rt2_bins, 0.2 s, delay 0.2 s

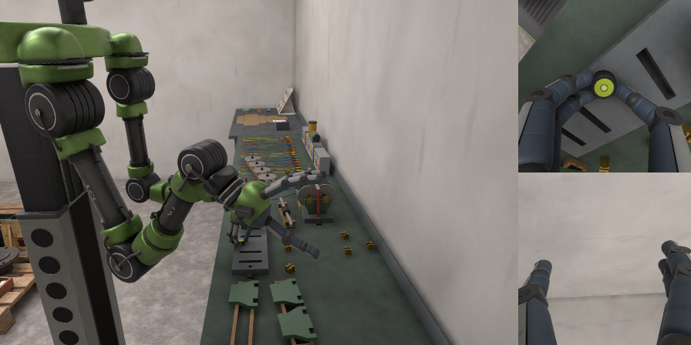R 602 -462 1312, 91 -42 -2, 2 -1 100, 126, tips 0 -75 146, 12 74 147, -12 74 147. L 438 142 901, -2 -2 -100, 72 70 -2, 23, tips 0 21 145, 12 -22 147, -12 -18 146. Base. Camera 507 -1017 1600, 0 94 -35, 100 -1 -2

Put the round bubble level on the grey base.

0 128 128 128 128 128 128 0 128 128 128 128 128 128 128 128 128 128 128 133 128 128 128 244 128 130 130 128 126 129 128 126 129 128 128 128
